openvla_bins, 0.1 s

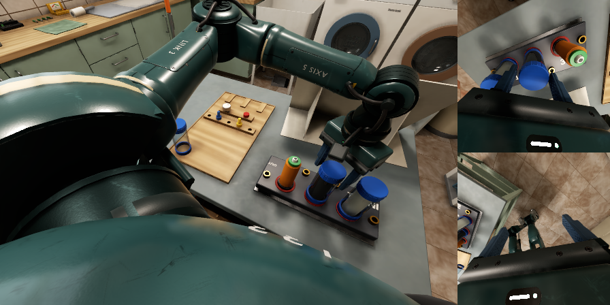R 444 251 76, 2 65 76, 31 72 -63, 110. L 238 45 445, -1 65 76, -46 -68 57, 64. Base. Head 50 49. Camera 516, 0 -65 -76

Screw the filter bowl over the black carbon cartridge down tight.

128 128 128 128 128 128 255 128 128 128 128 100 96 148 128 128 128 128 128
